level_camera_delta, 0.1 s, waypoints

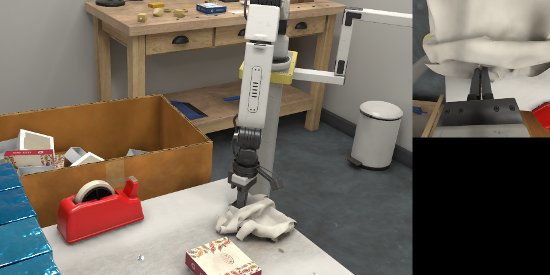R 128 733 1118, -2 100 -4, -54 -5 -84, 2. Camera 1497, 2 44 90, 100 -5 0

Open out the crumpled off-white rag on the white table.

R501504503501500500498
